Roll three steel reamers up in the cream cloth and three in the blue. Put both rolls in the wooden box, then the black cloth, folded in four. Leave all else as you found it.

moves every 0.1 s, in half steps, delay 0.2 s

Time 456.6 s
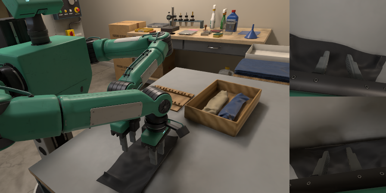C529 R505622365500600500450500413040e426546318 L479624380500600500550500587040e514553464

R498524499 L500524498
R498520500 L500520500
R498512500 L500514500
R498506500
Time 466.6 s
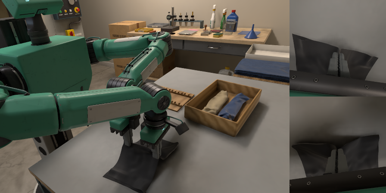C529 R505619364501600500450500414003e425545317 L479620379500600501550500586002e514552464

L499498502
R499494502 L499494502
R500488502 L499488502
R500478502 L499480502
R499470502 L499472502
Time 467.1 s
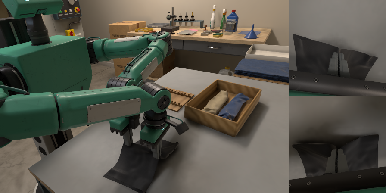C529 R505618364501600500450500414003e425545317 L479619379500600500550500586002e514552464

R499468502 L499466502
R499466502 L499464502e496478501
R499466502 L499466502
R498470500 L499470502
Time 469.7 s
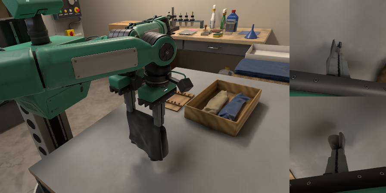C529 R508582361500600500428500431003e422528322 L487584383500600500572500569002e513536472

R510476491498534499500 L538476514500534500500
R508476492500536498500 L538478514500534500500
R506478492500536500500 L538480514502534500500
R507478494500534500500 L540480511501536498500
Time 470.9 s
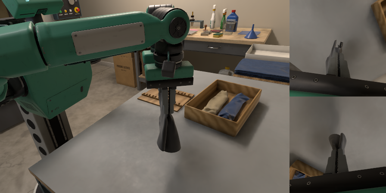C529 R513571358500600500400500498003e424521328 L513572388500600500600500502002e516537479

R505488503500534498500e508488517 L541488500502534500500
R505490503498534500500 L541490499501534498500
R505492505498534500500 L541492500500534498500
R506492507500534500500 L541492499500534498500e497500486
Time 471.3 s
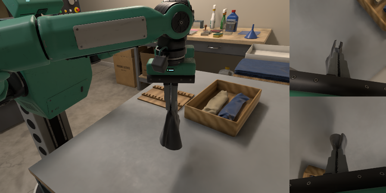C529 R515569358501600500403501524003e425518331 L522570387500600500597500476002e515538477

R506494507500536500500 L540494497501534498500e494496483
R506494507500534500500 L540494495501532498500
R506496507500532500500 L538496495500532498500
R506496507498528500500 L532496497500528498500
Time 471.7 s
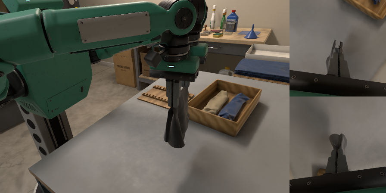C529 R517567360500600500412500548003e427517333 L531569386500600500588500452002e515538475

R504496507498522500500 L526496498501522498500
R501496506500516500500 L518496500501514498500
R499498502500510500500 L510498500501508498500
hold
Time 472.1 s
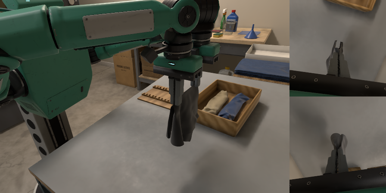C529 R519567362500600500423500564003e428516336 L537568385500600500577500436002e514538472

hold
hold
hold
hold
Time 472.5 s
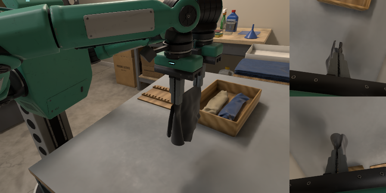C529 R519567362501600500425500566003e428516336 L538568384500600500575500434002e514538471

hold
hold
hold
hold
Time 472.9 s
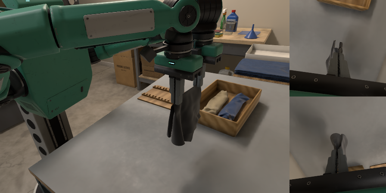C529 R519567362501600500425500566003e428516336 L538569384500600500575500434002e514538471

B500503500
B501512500
B503523500
B505533500
B506542501
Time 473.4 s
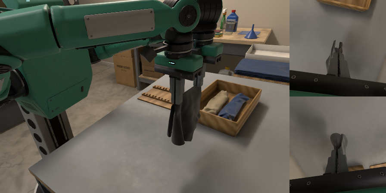C529 R520567364501600501425500566003e431516340 L539568386501600500575500434002e516538475

B506550501
B507557501
B508562501
B508566501
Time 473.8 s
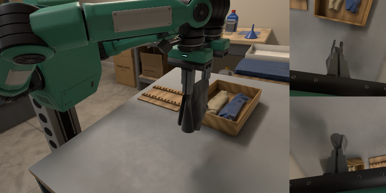C529 R532567380500600500425500566003e444516357 L551569403500600500575500434002e529538493

B508568501
L501498506 B508567501
B508565501
B508561501
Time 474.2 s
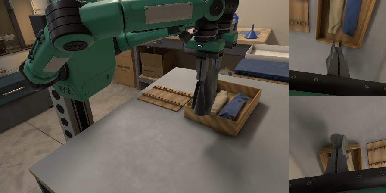C529 R549567404500600500425500566003e460516381 L568569427500600500575500434002e545538516

B507555501
B506548501
B505539500
B504530500
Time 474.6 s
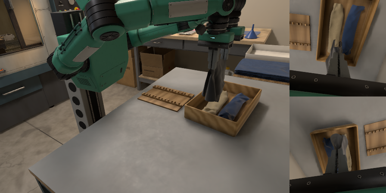C529 R564567426500600500425500566003e475516400 L583569448500600500576500435002e559538537

B502519500
B501509500
hold
hold
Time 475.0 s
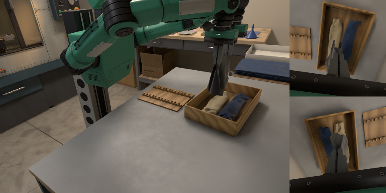C529 R571567436500600500425500566003e480516408 L590568458500600500576500435002e565538544

hold
hold
R499498502500500500500 L499498502500500500500
hold
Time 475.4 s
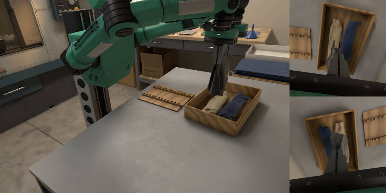C529 R571567435501600500425500566003e480516408 L590568457500600500576500435002e565538544

hold
hold
hold
hold
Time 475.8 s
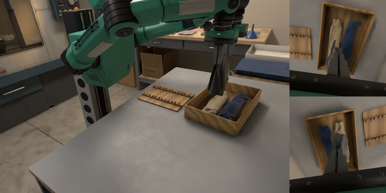C529 R571567435501600501425500566003e480516408 L589568457500600500575500434002e565538544

hold
hold
hold
hold
hold
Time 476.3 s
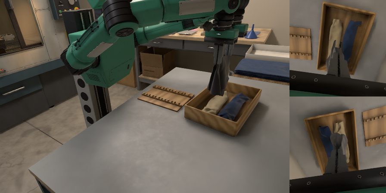C529 R571567435501600501425500566003e480516408 L589568457500600500575500434002e565538544

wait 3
R502500500 L504500501
R510500498498500499500 L512500499500500498500
R523502493495500497500 L523502494497500497500
R535502490495498497500 L535502492497498495500
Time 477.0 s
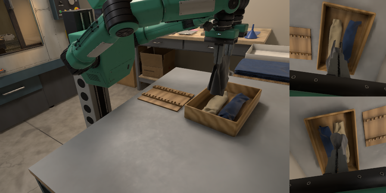C529 R571567435501600501425500566003e481516409 L590568457500600500575500434002e564538543

R542504488495498495500 L546504487497498495500
R548506485494500493500 L552504486494500493500
R547506483494500493500 L548506485494500493500
R543510484495498495500 L544510485496498493500
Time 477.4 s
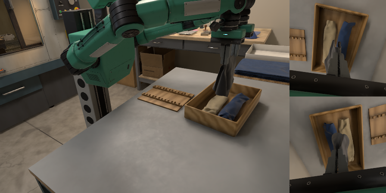C529 R580568432504600497425505566003e487519414 L599569454502600497575496434002e563539539

R536516485495498495500 L536516485496498493500
R527524485495500495500 L528522487496500493500
R518530488495500495500 L518528490497500495500
R510532491 L510532491497500495500
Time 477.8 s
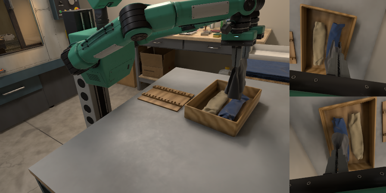C529 R589571429507600494425509566003e492523418 L608572451507600494575491435002e561541534

R505536495497498497500 L505534495497500497500e503518497
R501538498 L502536500498500499500e505516503
R498536499498500499500 L500534502498500499500
R494536501498500499500 L497534503
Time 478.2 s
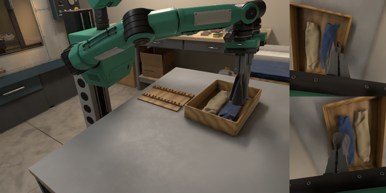C529 R592579427510599492425513565003e493526417 L610581449509599492575488435002e563544535

R491534506 L491536506499500496500
R486534510497500497500 L488534511497500497500
R479532515 L481530517497500497500
R474528521497500497500 L476528522497500497500
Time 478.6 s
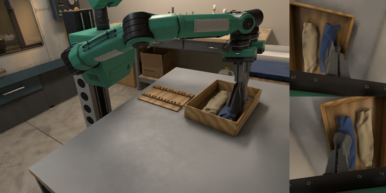C529 R591586428511599491425514565003e492528414 L610588449511599490575485435002e566549540

R473528523497500497500 L473530525497500497500
R469532526497500497500 L469530526497500497500
R467532526497500497500 L470532528497500497500
R467534526497500497500 L470534528497500497500e512518542
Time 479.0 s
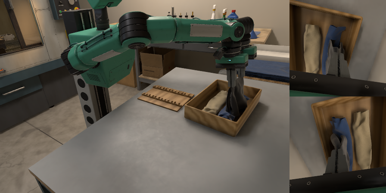C529 R585594433514598488426519564003e489527410 L604596454514598488574482436002e570553550

R467534526497500497500 L468534528497500497500e510516543
R467536526497500495500 L468536528497500495500e509518539
R469536526497500495500 L469538526497500495500e507524539
R471538523495500495500 L471538523495500497500e506524535
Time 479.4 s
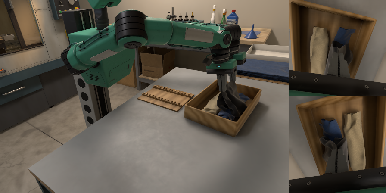C529 R579602438518597486427523564003e486525408 L598604460517597485574477436002e572556560

R473536523495500495500 L475536522497500497500e504520534
R475536522497500497500e505492513 L476536522497500495500e504518526
R478532520497500497500e509456545 L479532517497500495500
R481524515e511430571 L483526514497500497500
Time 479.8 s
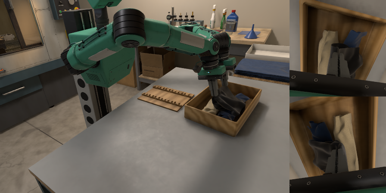C529 R573611443521596483427527563003e486524409 L592612465520596482573473437002e573560568

R486516510498500499500e509450564 L486518511
R493508504e507474539 L491510506
R494504499e506494515 L496504501500500498500
hold
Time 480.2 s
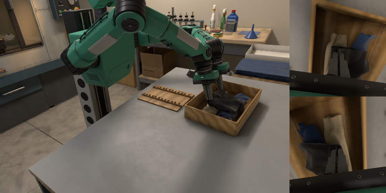C529 R571615446522596481428529563003e487512421 L589617467521596481572471437002e573563571

hold
hold
R496498501 L497498503500500502500
R495500503502500501500 L495500505503500503500
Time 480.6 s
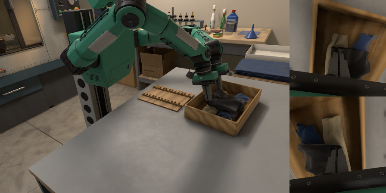C529 R571615446522596481428529563003e487512421 L589617467522596480572471437002e574563571

R491500506505500505500 L491500506505500505500
R487500507506500509500 L489500507508500506500
R486502510508500508500 L488502509508500508500
R486502511509500510500 L486502511509500510500
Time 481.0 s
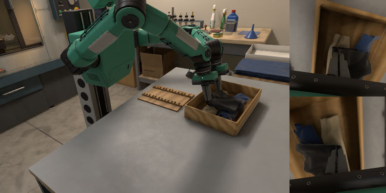C529 R570616446520597483427526563003e487513420 L588617468519597483573474437002e573563570

R486504510509500510500 L484504512509500510500
R486506510509500510500 L486506511511500510500
R486506510509500510500 L488508509511500510500
R488506509509500510500 L488506509508500508500
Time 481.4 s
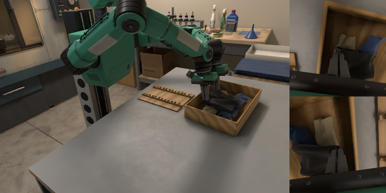C529 R567617449513599490425516564003e487516417 L586618470512599489575484435002e573563569

R489506507506500507500 L490504509506500507500
R493502504503502503500 L493502506
L497500503502500501500
hold
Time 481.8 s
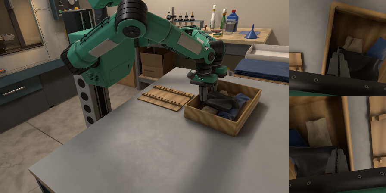C529 R565618450507600495425508565003e488519415 L584620472506600494575492435002e573564568

hold
R498494499 L500492498
R500486498500500502500 L501486498
R501474496502500501500 L503474497502500501500
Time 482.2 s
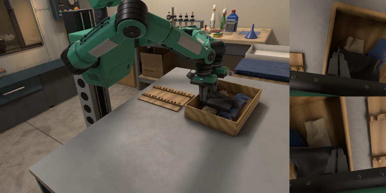C529 R565618450506600495425508566003e488518415 L584620472505600495575493435002e573564568

R505462495502500501500 L503462497
R506450492503500503500 L504448493502500501500
R506440492 L506440492503500503500e496472482
R506436490503500503500 L506436492503500503500e495466479
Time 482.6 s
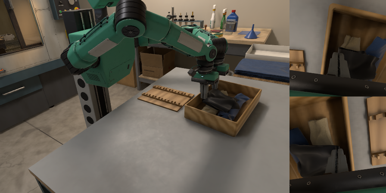C529 R566612450505600496425506566003e486517415 L585614471504600496575494435002e573560566

R506434492503500503500 L507434494503500503500
R505432495503500503500 L507432494503500503500
R503434495503500503500 L503434497505500503500
R498434499 L498432500
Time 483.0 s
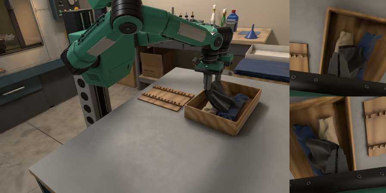C529 R568599448502600499425503566003e484514414 L587600470501600498576498435002e572553562

R494434501 L493434504
R491434506 L490434509500500500500e493464497
R488438509 L488438511
R483448514 L483446514
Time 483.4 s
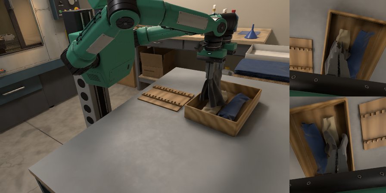C529 R568585448501600500424501565003e481509415 L587586469500600499576499434002e571546561

R477458518 L477458518
R469472524500500502500 L471474525
R462484532 L465484533
R457494537 L459492536
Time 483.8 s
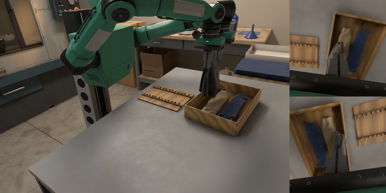C529 R564574451501600500424501565003e477504416 L583576473500600499576499434002e570542564

R455496537 L455496537
R459498534 L459500534
R466498529 L466500529e500498527
R476498520 L474500521
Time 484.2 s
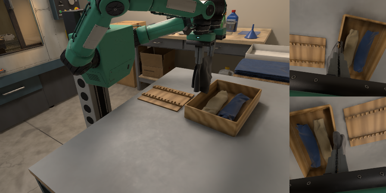C529 R555573459501600500424501565003e472500417 L574575481501600499576499435002e571542572

R482498510 L482498512
R491498504 L491500506
hold
hold
